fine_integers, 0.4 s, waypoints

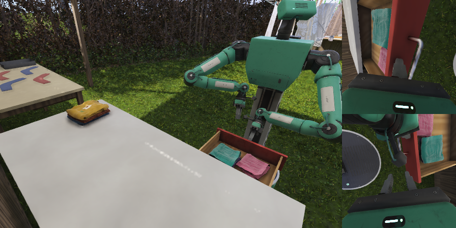R 271 -89 834, 41 19 -89, 91 0 41, 34. L 370 45 747, 75 -2 -66, -66 0 -75, 0. Base. Camera 1415 230 1461, -67 -55 -49, -64 77 3
27107,-8859,83376,20080,20984,6427,3446,36984,4455,74740,-17195,17288,-7985,0,0,0,0

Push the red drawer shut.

27106,-8867,83383,20083,20983,6413,3446,38360,4553,74667,-17124,17212,-8049,31,1,0,0
